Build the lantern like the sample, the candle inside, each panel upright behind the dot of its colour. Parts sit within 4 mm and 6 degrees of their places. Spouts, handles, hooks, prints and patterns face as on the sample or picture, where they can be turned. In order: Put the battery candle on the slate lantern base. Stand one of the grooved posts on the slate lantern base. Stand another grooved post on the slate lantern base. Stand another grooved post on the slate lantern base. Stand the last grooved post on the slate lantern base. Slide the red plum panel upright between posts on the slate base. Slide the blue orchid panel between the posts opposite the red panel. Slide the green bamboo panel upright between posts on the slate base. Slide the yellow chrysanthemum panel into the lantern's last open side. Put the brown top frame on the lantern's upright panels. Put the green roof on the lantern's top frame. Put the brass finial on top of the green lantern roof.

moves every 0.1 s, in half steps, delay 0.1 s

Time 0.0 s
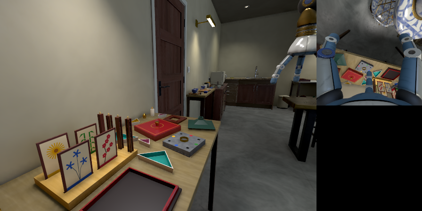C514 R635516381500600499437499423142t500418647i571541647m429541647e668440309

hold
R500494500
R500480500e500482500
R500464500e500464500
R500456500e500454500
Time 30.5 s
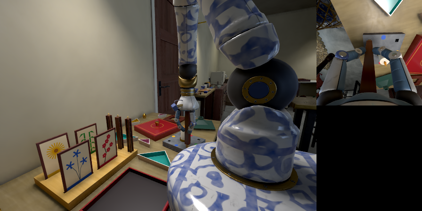C514 R535566393501600499474501596018t500482647i515508646m487508646e527438346

R500510500
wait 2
R500504500
hold
R500506500500502500500
R500514500
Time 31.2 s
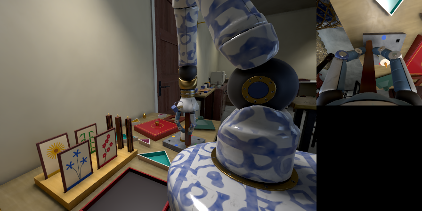C514 R535568393501600499474501596018t500482647i515508646m486508646e526439347

R499524498
R499534498
R499540498i490494495m509494495
R500538500
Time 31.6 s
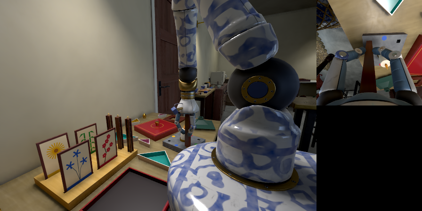C514 R535571393501600500475501597018t500482647i515508646m486508646e525441351

R500530500500500500500
hold
hold
R499518498t500507497i493495496m507496496
R499510498t500502499i497498499m502499499
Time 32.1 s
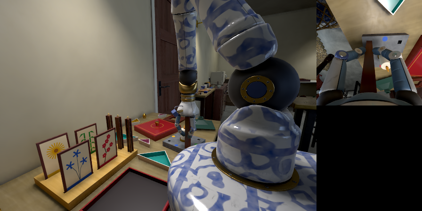C514 R536572393501600500475500597017t500482646i514509646m487508646e525441351

R499506498t500499500i501500500m499500500
R500502500t500499500i501500500m499500500
R500502500t500498500i501501500m499501500
R500502500t500498500i502501500m498501500
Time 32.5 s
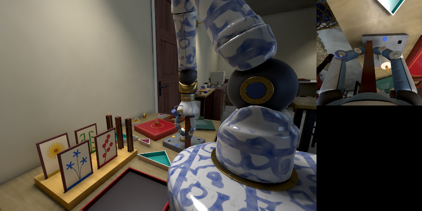C514 R536571393501600500475501597022t500479647i516510646m485509646e525441350

Rt500494500i505503500m495503500
Ri506503500m494503500
Rm495503500
hold
R500498500
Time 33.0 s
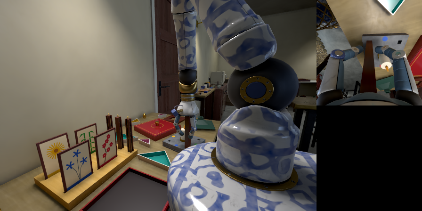C514 R536571393501600500475501597034t500474647i522513646m479512646e525441350

R500486500m499501501
R500468500
R500444500e513476452
R498424501
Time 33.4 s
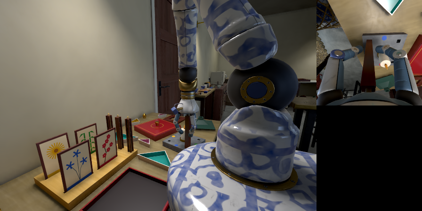C514 R536568393501600500475501597036t500474647i522513646m478513647e527439347

R497410500
R497402500
R484404502
R461414505500502497500
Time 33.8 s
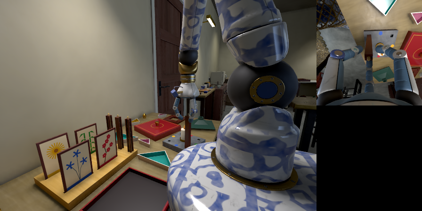C514 R535548393500600500474500597036t500474647i522513646m478513647e541431331

R431438509500506497500
R407462512500508500500
R396480514498508501500
R395490512498508501500
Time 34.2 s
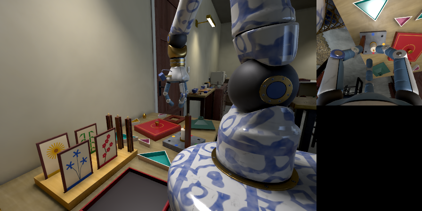C514 R520536395502600500478501598036t500474647i522513646m478513647e538431330

R395494512501510502500
R393496513501510502500
R393496513500510503500
R393496513500510503500
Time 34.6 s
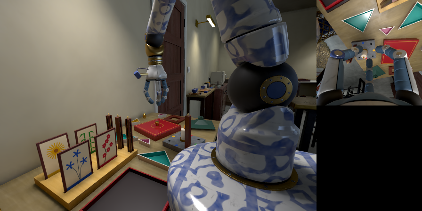C514 R501535397502600500485501599036t500474647i522513646m478513647e526435331

R393496513500510503500
R393496513500508503500e431538509
R396496514500508503500e433542509
R395496512501510502500
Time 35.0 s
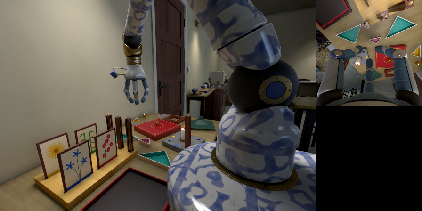C514 R478534400501600499492501600036t500474647i522513646m478513647e511442333

R393502513501510502500
R399510514500508503500
R410526512
R429538510501504504500
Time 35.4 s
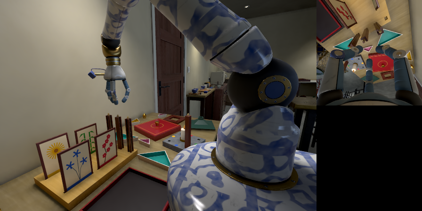C514 R454535403501600499498501600036t500474647i522513646m478513647e496456339

R457536506502502503500
R484526502
R498516501
R501508502
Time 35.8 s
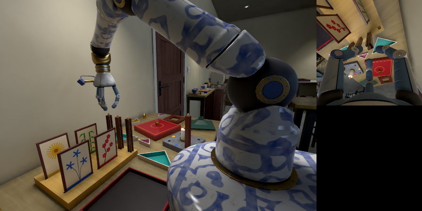C514 R446541404500600500499500600036t500474647i522513646m478513647e492460340

hold
R500500500
hold
hold
R500512500
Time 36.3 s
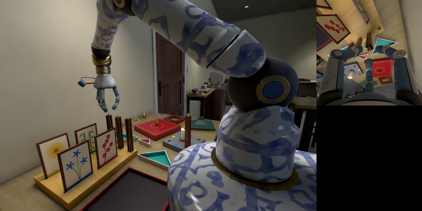C514 R446542404500600500499500600036t500474647i522513646m478513647e492460340

R500528500
R500546500
R501560502
R500572500
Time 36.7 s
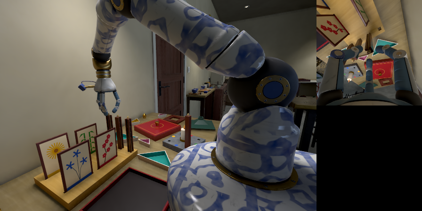C514 R446547404500600500500500600036t500474647i522513646m478513647e491462341

R500578500
R500578500e477536506
R500572500
R500552500
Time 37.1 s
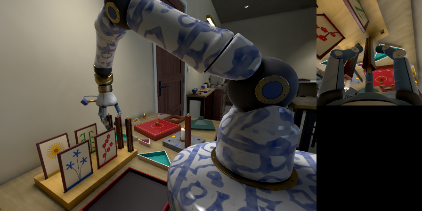C514 R446563405500600500499500600036t500474647i522513646m478513647e487468342

R502532499
R502516499
R500508500
R500504500
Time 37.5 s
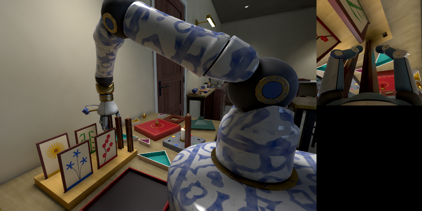C514 R446571404500600500499500600036t500474647i522513646m478513647e485472343

R500504500
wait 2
Rt500505500i497498501m505497500
hold
Rt500505500i496497500m505497500
Rt500505500i495497500m505497500
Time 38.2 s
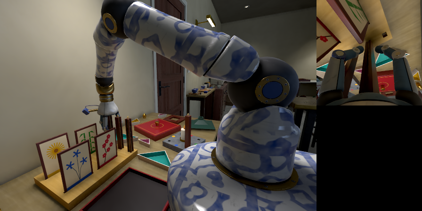C514 R446571404500600500499500600030t500478647i521512647m481512647e485472343

Rt500505500i495497500m505497500
Rt500505500i495497500m501499499
Rt500501500i495497500
Ri495497500
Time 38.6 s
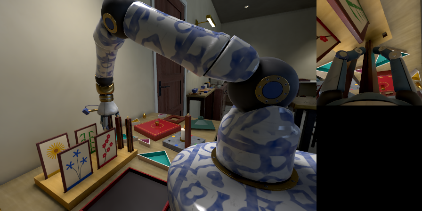C514 R446571404500600500500500600021t500482647i515509647m483510648e485472343

Rt500503499i498498499m504497499
Rt500507497i494496496m508495497
Rt500510496i490494494m512493495
Rt500511495i489494493m512492493
R500494500
R500478500
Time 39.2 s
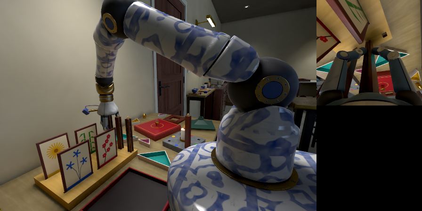C514 R446571404500600500500500600017t500484647i513508647m485510647e485472343

R501452502m511491494
R505428503
R516412510499502498500
R530406522499504498500
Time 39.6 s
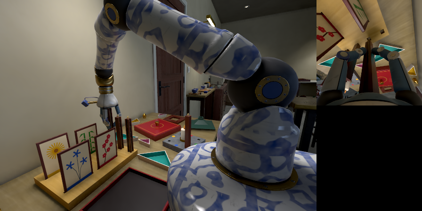C514 R447560405500600500499500600017t500484647i513507646m485510647e487468342

R550414534499506498500
R569432548500506500500
R582454555500508500500
R593474559499508498500e528484526
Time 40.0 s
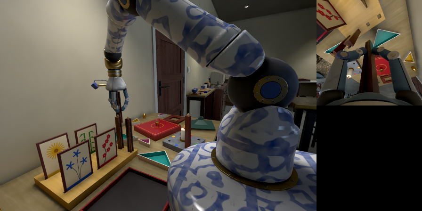C514 R461543414500600500505500600017t500484647i513507646m485510647e496458345

R598490555499508498500e524490527
R601504550499508498500
R602512544500508500500
R605518539502508499500
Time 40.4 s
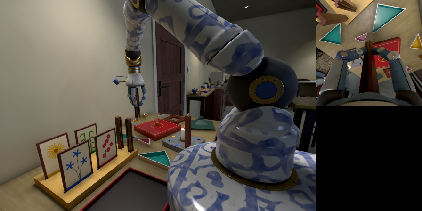C514 R479543424500600499510501600017t500484647i513507646m485510647e501456350

R606520531502508499500
R608522524500508500500
R609522518500508500500m510490494
R611524511500508497500
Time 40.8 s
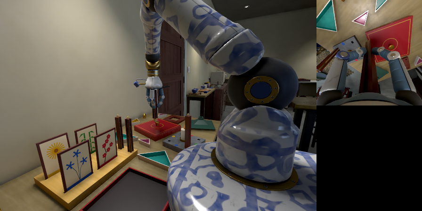C514 R504548431499600499516501599017t500484647i513508646m484510647e509453357

R609526505500508497500
R608530501499508498500e524498524
R600540500500506500500
R583552498
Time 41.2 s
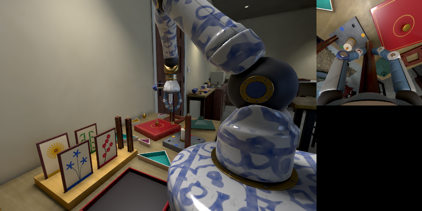C514 R527555431500600499521501598017t500484647i512508646m484509647e515452362

R557550498
R526536497
R507522499
R500512500
